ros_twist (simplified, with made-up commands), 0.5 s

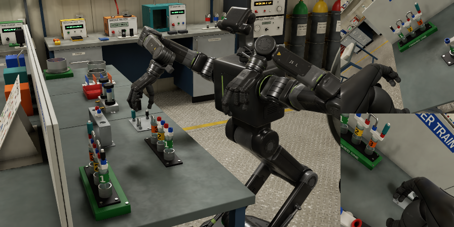R 461 -122 182, 1 -1 -100, 99 -15 2, 43, tips 15 18 124, 23 75 125, 6 76 125, -10 41 65, -21 39 59. L 308 274 257, 0 0 -100, -100 0 0, 56, tips 15 -11 125, 24 -82 125, 7 -82 125, -10 -40 66, -21 -39 60. Base. Camera 1111 1178 706, -48 -80 -36, -85 52 -3

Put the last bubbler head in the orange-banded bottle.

right_twist: {linear: {x: 0.100, y: -0.202, z: -0.004}, angular: {x: 0.02, y: 0.01, z: -0.02}}
right_gripper: {position: 0.042}
right_thumb: {thumb_x: 0.000, thumb_y: 0.000, thumb_z: 0.000}
right_index: {index_x: 0.000, index_y: 0.000, index_z: 0.000}
right_middle: {middle_x: 0.000, middle_y: 0.000, middle_z: 0.000}
right_ring: {ring_x: 0.000, ring_y: -0.001, ring_z: -0.002}
right_little: {little_x: 0.000, little_y: 0.000, little_z: 0.000}
left_twist: {linear: {x: 0.000, y: 0.000, z: 0.000}, angular: {x: 0.00, y: 0.00, z: 0.00}}
left_gripper: {position: 0.056}
left_thumb: {thumb_x: 0.000, thumb_y: 0.000, thumb_z: 0.000}
left_index: {index_x: 0.000, index_y: 0.000, index_z: 0.000}
left_middle: {middle_x: 0.000, middle_y: 0.000, middle_z: 0.000}
left_ring: {ring_x: 0.000, ring_y: 0.000, ring_z: 0.000}
left_little: {little_x: 0.000, little_y: 0.000, little_z: 0.000}
cmd_vel: {linear: {x: 0.000, y: 0.000}, angular: {z: 0.000}}
